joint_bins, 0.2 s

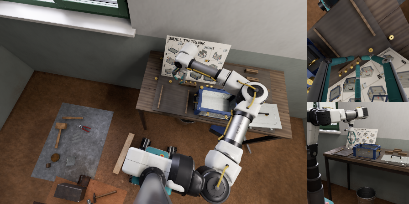R joints 97 20 -103 92 95 -79 42, 607 -11 110, 0 0 -100, 88 47 -1, 28, tips 0 -21 200, 18 10 199, -17 10 199. Torso joints 402. Base. Camera 44 10 1051, 34 11 -93, 29 -96 0

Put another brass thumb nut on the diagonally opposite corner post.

121 115 130 115 125 128 81 40 128 128 128 128 128 128 128 128 128 128 128 128 128
